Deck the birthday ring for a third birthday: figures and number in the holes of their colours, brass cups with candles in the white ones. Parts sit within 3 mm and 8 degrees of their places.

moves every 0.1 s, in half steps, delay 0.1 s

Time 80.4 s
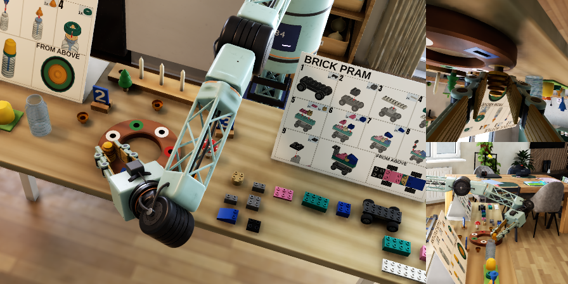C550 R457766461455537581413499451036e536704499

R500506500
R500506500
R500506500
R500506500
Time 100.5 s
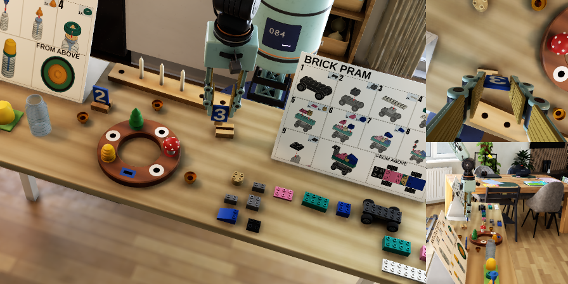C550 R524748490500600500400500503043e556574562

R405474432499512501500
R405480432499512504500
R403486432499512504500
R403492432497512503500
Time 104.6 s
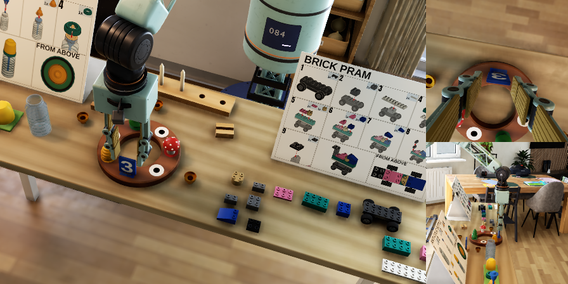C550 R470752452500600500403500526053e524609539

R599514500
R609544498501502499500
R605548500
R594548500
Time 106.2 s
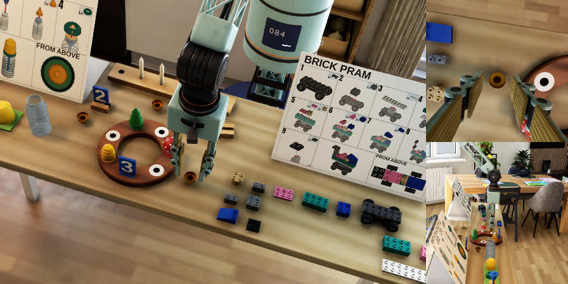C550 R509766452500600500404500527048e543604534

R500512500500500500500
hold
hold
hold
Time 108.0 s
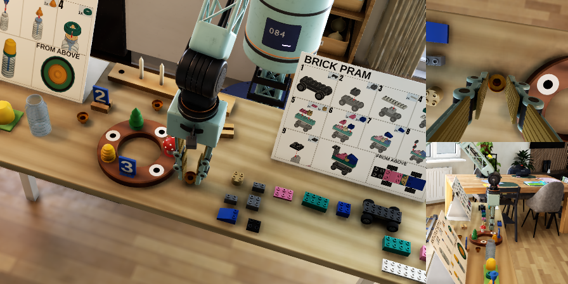C550 R508769451500600500404500528031e543605533

R427454513
R409480515
R410502514
R435522509
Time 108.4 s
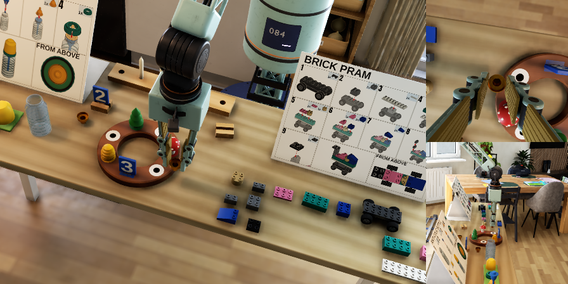C550 R496758454501600500404501528031e537603538

R465526506
R487516502
hold
hold
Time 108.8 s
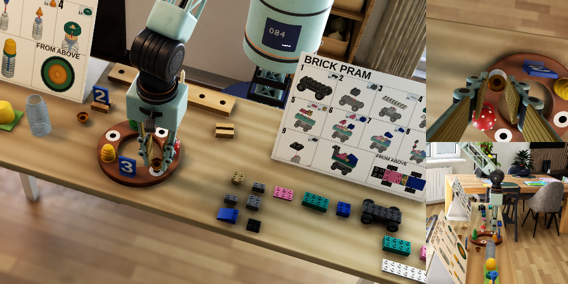C550 R487763455501600500404501528031e531606538

hold
R500502500
R500504500
R500506500
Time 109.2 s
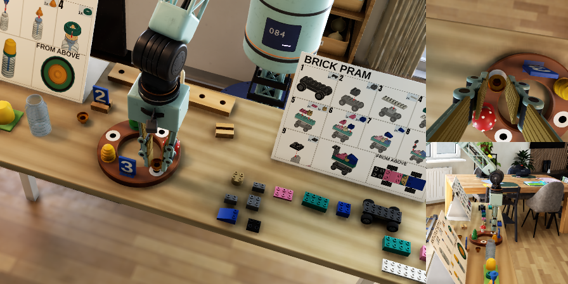C550 R487763455500600500404500528031e531606538

R500508500
R500510500
R500512500
R500512500
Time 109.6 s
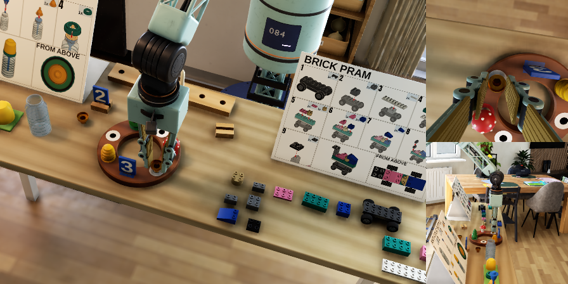C550 R487764455500600500404500528031e531607537

R500510500
R500510500
R500510500
R500510500
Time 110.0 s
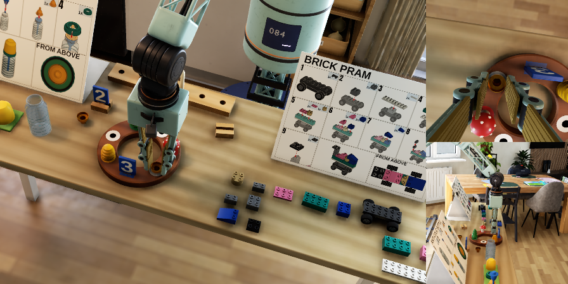C550 R487767455500600500404500528031e530609536

hold
R500502500
hold
hold
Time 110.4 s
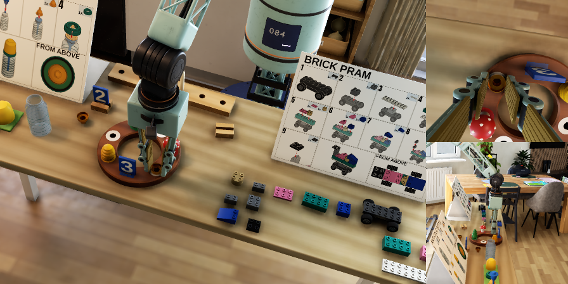C550 R487768455500600500404500528031e530609536

R500500500500500500510
hold
hold
hold
R500488503
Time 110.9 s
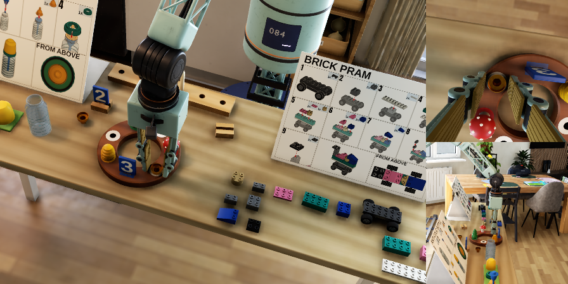C550 R487768455500600500404500528041e530609536

R500468506
R498444520500500500507
R497432546
R496434571
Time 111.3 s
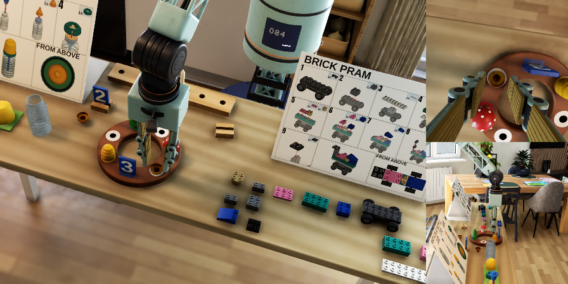C550 R486760458500600500404500528045e532601542

R495448590
R493470601
R492484608
R494496607
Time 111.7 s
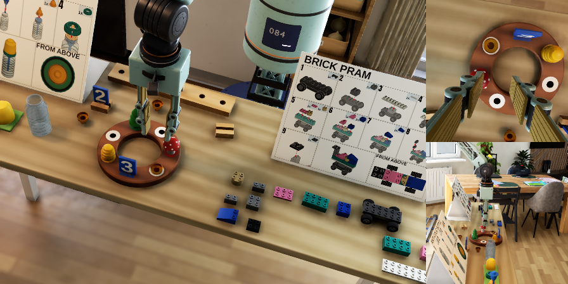C550 R486751474500600499404500528048e533590553

R494508607
R494518607
R493530604
R496542592
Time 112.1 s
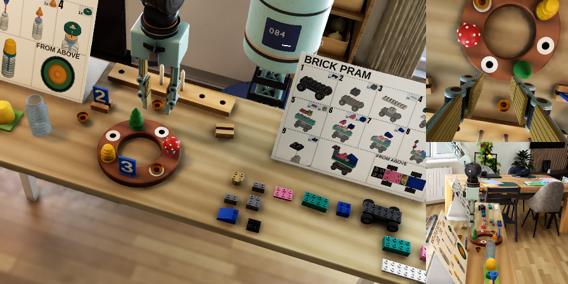C550 R484752497500600498404500528048e532582565

R496550577
R497550551
R499542526
R499528510
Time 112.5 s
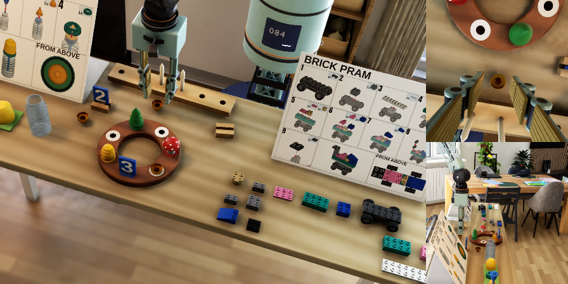C550 R483761513500600499404501528048e527581569

hold
hold
hold
hold
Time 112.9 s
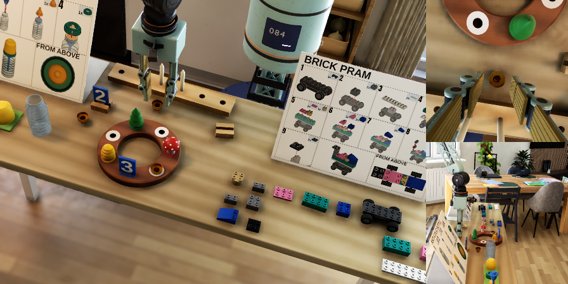C550 R483765514500600500404500528048e525583567

R500518500
R500532500500500500492
R500528497
R500510500
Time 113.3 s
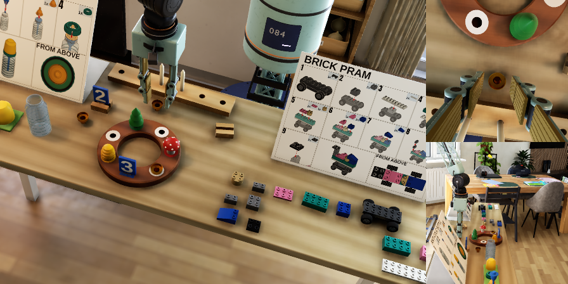C550 R483768514500600500404500528048e524585565

hold
hold
hold
R500500500500500500486
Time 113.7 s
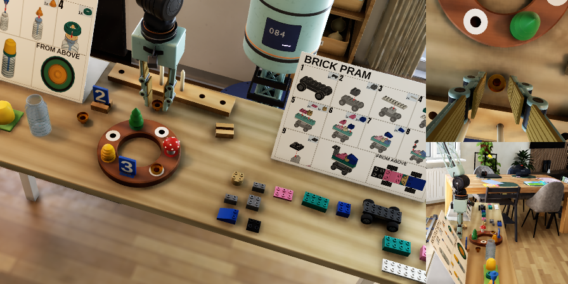C550 R483770514500600500404500528040e524586565

R500502500
hold
hold
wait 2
R500482500
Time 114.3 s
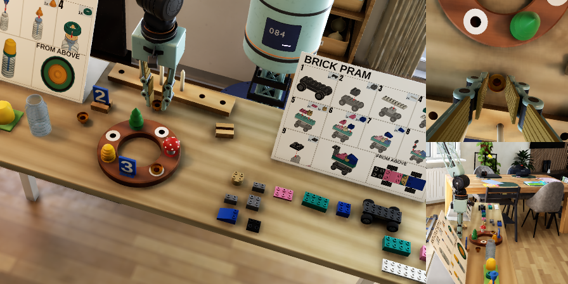C550 R483770514500600500404500528031e524586565

R501462496
R505446473
R511450443
R515466420
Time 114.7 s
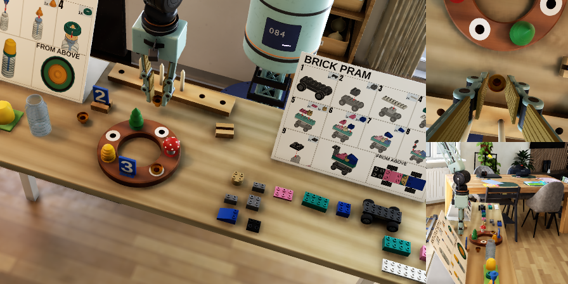C550 R484760509500600500404500528031e528582566

R517486408
R516506413
R513516428
R509524454
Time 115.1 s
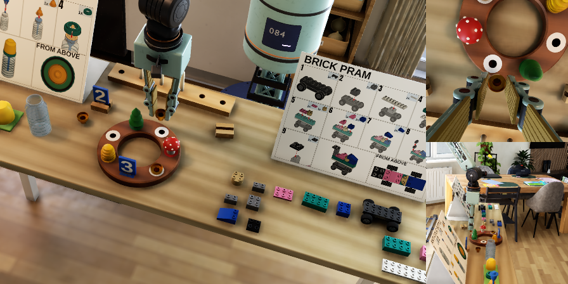C550 R487759493500600502404500528031e531586559

R506524476
R501516490
hold
hold
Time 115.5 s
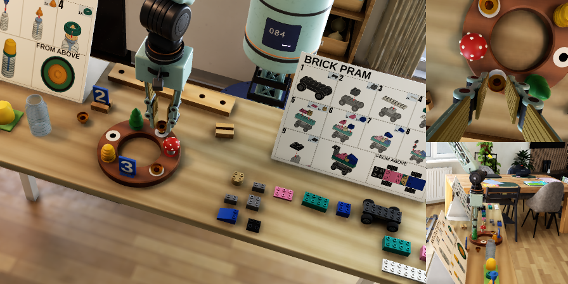C550 R488763488500600500404500528031e531590554

hold
R500502500
R500506500
R500510500
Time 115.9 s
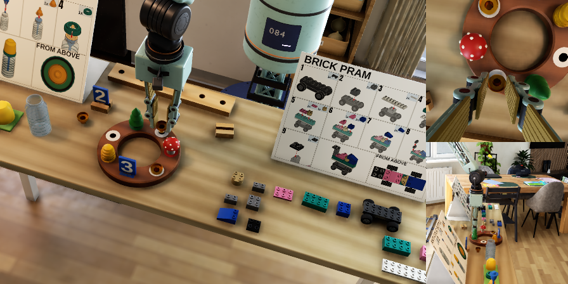C550 R488763488500600500404500528031e530591554

R500510500
R500510500
R500510500
R500512500
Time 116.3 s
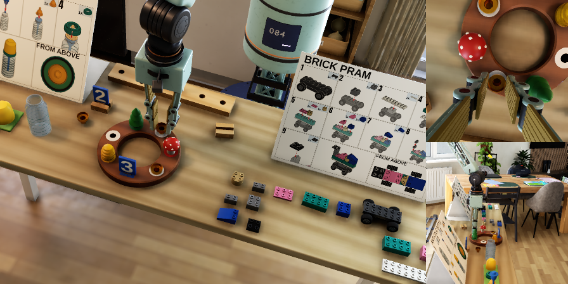C550 R488765488500600500404500528031e530591553

R500510500
R500512500
R500510500
R500506500
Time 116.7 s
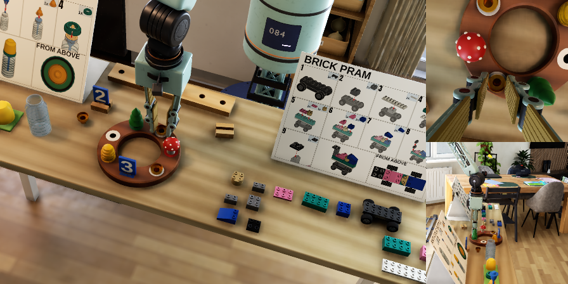C550 R488767488500600500404500528031e529593552

hold
hold
R500500500500500500510
hold
hold
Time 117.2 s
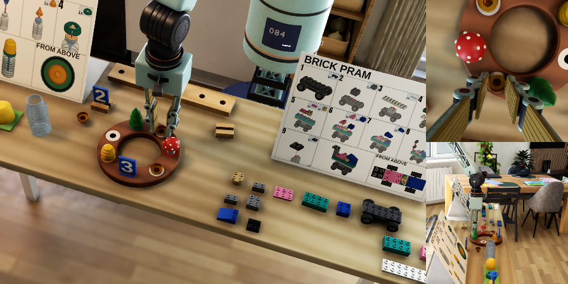C550 R488768488500600500404500528031e529593552

hold
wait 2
R500488500
R500464500
R496432502500500500507
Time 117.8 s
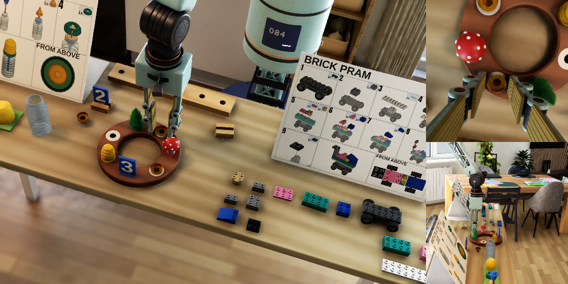C550 R488767488500600500404500528041e529593552

R487406502
R463406505
R428430511
R402466517
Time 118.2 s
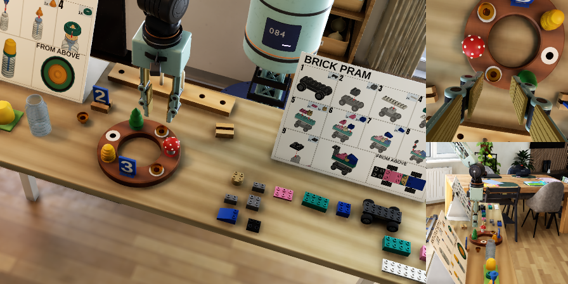C550 R485750489500600499404500528048e532584560

R389490519
R386510519
R385526518
R389538519
